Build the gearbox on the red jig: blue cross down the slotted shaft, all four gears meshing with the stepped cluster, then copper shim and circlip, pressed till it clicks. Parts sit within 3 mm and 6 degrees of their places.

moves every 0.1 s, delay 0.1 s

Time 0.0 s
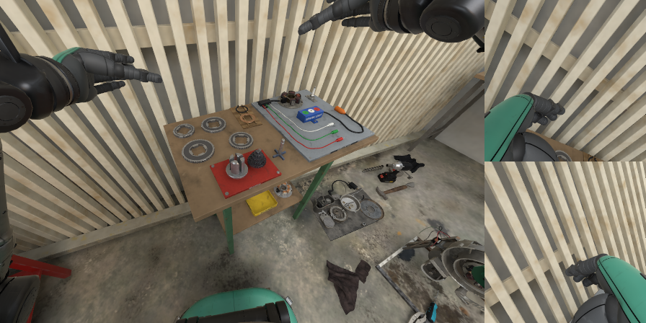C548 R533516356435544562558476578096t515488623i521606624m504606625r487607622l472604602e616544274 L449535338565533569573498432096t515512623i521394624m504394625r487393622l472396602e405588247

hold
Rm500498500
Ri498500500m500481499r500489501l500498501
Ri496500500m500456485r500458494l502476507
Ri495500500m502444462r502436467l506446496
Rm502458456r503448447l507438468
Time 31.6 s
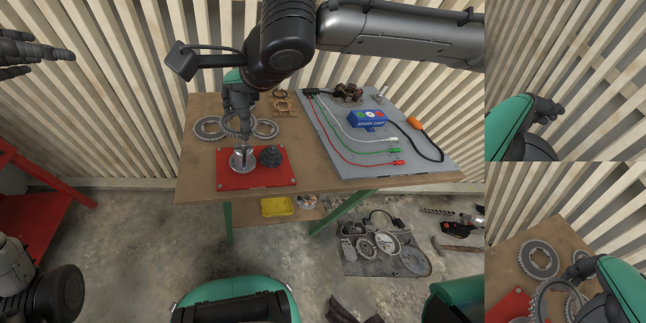C552 R498563321503600502461499592076t515503625i524594626m506595625r490543556l478542551e592521294 L419531327545533583588498453096t515512623i521394624m504394625r487393622l472396602e420595244

R504517490499500499500
R501516496
R500511499
hold
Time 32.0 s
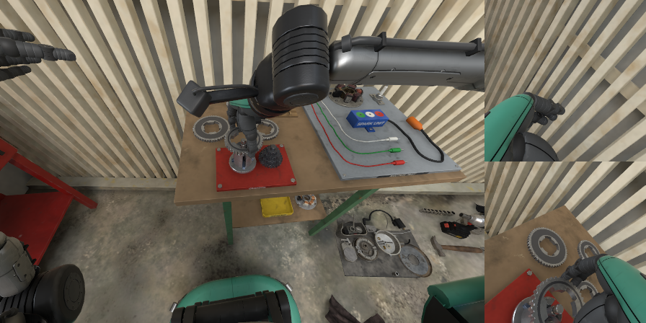C552 R500569315504600502461500592076t515503625i524594626m506594625r490543556l478542551e595524293 L419531327545533583588498453096t515512623i521394624m504394625r487393622l472396602e420595244

Re501496499
R500499499
hold
hold
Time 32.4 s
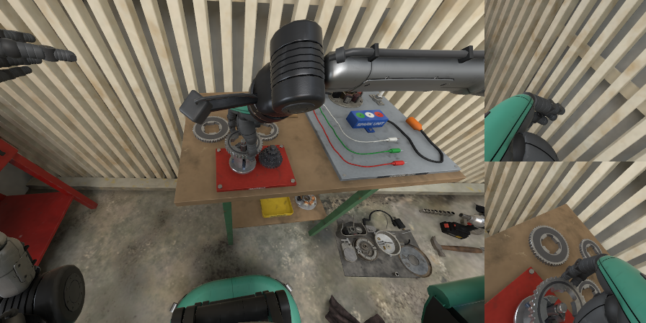C552 R500571315504600502461500592076t515503625i524594626m506595625r490543556l478542551e595524293 L419531327545533583588498453096t515512623i521394624m504394625r487393622l472396602e420595243

R500502500t501522499i499493501
R500506499
R500509498
R500510499500501501500
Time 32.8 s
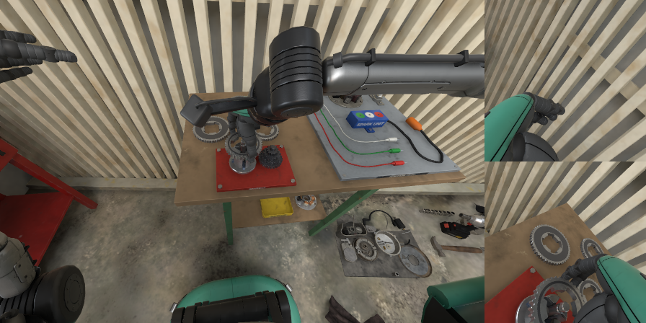C552 R500573315504600502461500592076t515503625i524594626m506595625r490543556l478542551e595524293 L419531327545533583588498453096t515512623i521394624m504394625r487393622l472396602e420595243

R500513500
R500516500500500500500
R500519500
R500519500
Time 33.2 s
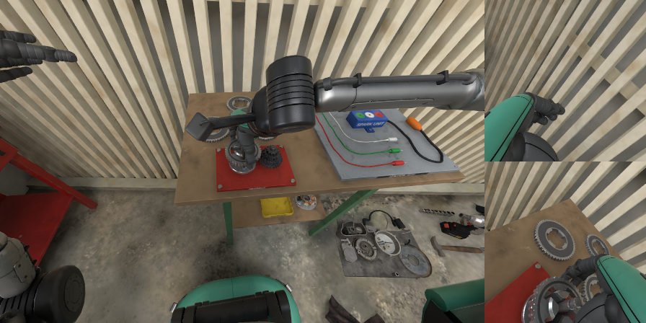C552 R500579315503600501462500592076t515503625i524595626m506595625r490543556l478542551e595528294 L419531327545533583588498453096t515512623i521394624m504394625r487393622l472396602e420595243

R501517499
R501512499
R500505500
R499502499
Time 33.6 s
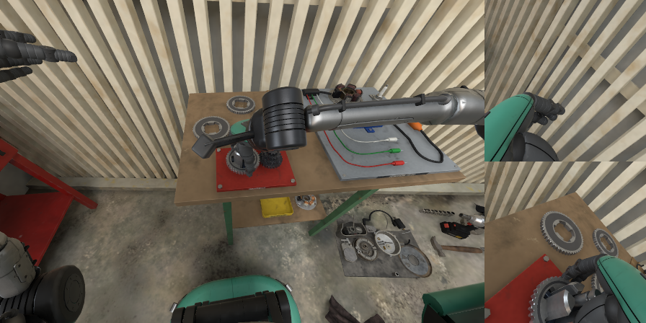C552 R500586315503600502462500592076t516503625i524595626m506595625r490543556l478542551e595531294 L419531327545533583588498453096t515512623i521394624m504394625r487393622l472396602e420595243

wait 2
Rt499511501i499496501m500493500
Rt499500500i500499500m500499500
Rt500499500i500501500m500501500
Rt500499500i500502500m500502500
Rt500499500i500503500m500502500
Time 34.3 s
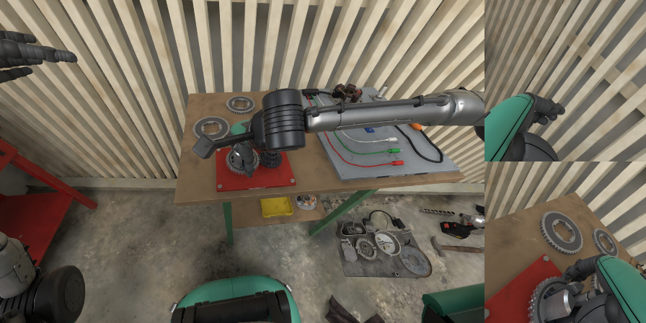C552 R500586315503600502462500592079t516501625i524595626m506596625r490543555l478542550e595531294 L419531327545533583588498453096t515512623i521394624m504394625r487393622l472396602e420595243

Rt500498500i500503500m500503500
R499502499t500490499i500507499m500508500r500498504l500498503
Rt500488498i500506498m500509500r500498505l500499503
Ri500505499r500498509l501498506
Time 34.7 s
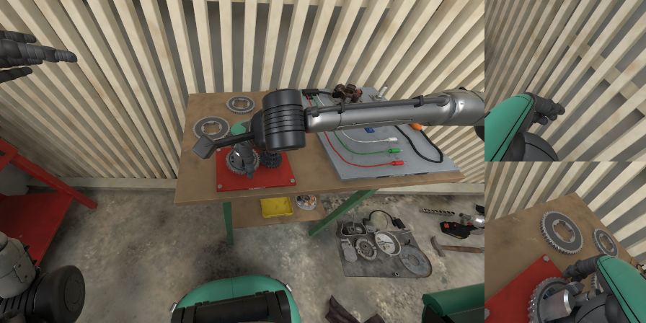C552 R500586315503600502462499592092t516495624i524602626m506602625r490542557l478541552e595531294 L419531327545533583588498453096t515512623i521394624m504394625r487393622l472396602e420595244

Ri500503499r500499509l501499503
Rt499498500r500499508l501498504
Rr500500508l501499503
Rr500501508
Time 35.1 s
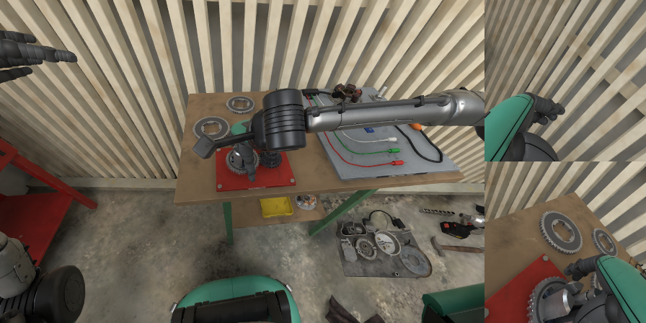C552 R500586315503600502462499592096t515487623i524606624m507606625r490539564l479539557e595531294 L419531327545533583588498453096t515512623i521394624m504394625r487393622l472396602e419595244

Rr500501508l500500502
Rr500502507
hold
Rr499502505
hold
Rr499501504
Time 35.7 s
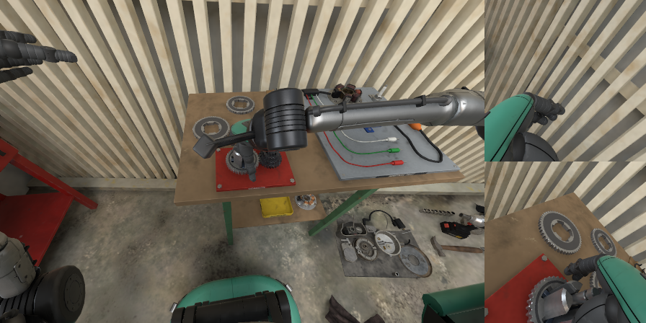C552 R501585316503600502462499593096t515487623i524606624m507606625r490540568l479539559e595531294 L419531327545533583588498453096t515512623i521394624m504394625r487393622l472396602e419595244

Rr500501503
R497501499
R497497499r500501502
R497487499r500501502e498490501
R497474499
R499464500r500500499
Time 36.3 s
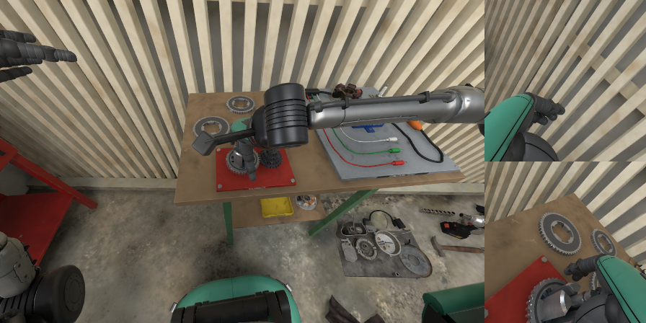C552 R500583315503600502462500592096t515487623i524606624m507606625r490541570l479539559e595529294 L419531327545533583588498453096t515512623i521394624m504394625r487393622l472396602e419595244

R501458500r500500498
R507462508501498501500
R516471521505496501500r500500498
R524484532509493502500
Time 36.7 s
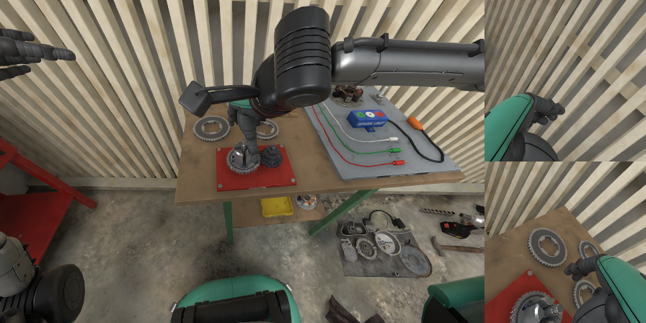C552 R501567316503600503461499592096t515487623i524606624m507606625r490541568l479539559e596523292 L419531327545533583588498453096t515512623i521394624m504394625r487393622l472396602e420595244

R529497538512491503500r500500498e533509472 L501500500
R530510539514490503500
R528521536514490503500
R523529529513491503500r500499500
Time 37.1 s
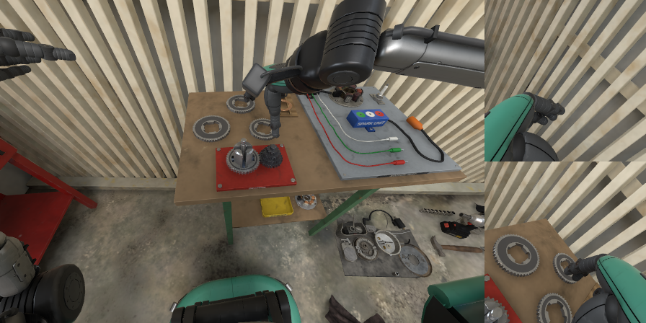C552 R512564332498598519450483585096t515487623i524606624m506606625r490541566l479539559e609526282 L419531327545533583588498453096t515512623i521394624m504394625r487393622l472396602e419595244

R518531521511492503500
R512526513509494502500
R507519507506496502500
R502510503503498501500
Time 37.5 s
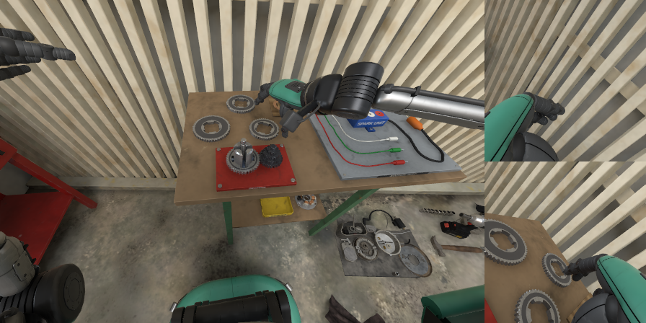C552 R519576343491594533442468575096t515487623i524606624m506606625r490540567l478539559e616533273 L419531327545533583588498453096t515512623i521394624m504394625r487393622l472396602e419595244

R501504501
hold
R500500500
hold
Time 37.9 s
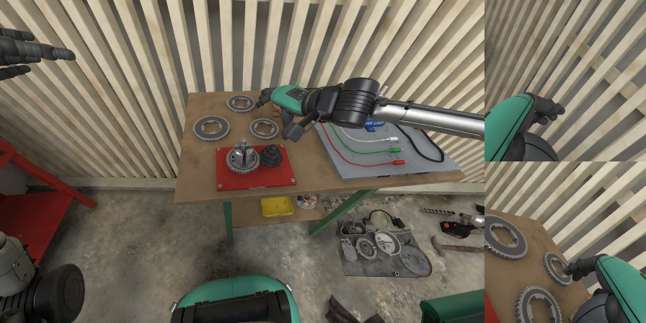C552 R520578344489593535441465573096t515487623i524606624m506606625r490540567l478539559e617535272 L419531327545533583588498453096t515512623i521394624m504394625r487393622l472396602e419595244

R499501502498500500500
R498505506494500498500
R496509511489500497500
R495512514484500496500e483492523
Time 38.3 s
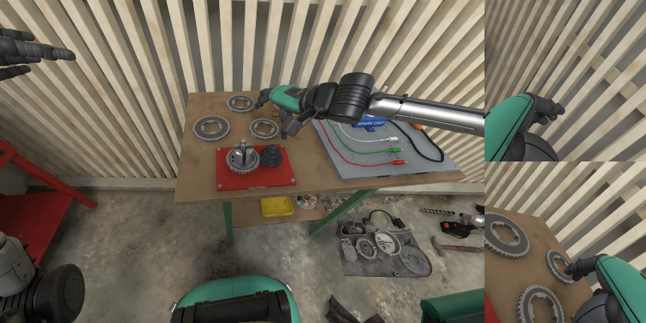C552 R519580346491595530440471575096t515487623i524606624m506606625r490540567l478539559e615535274 L419531327545533583588498453096t515512623i521394624m504394625r487393622l472396602e419595244

R494513516482500495500
R494513516482500495500
R495515512486500496500
R497516508492500498500
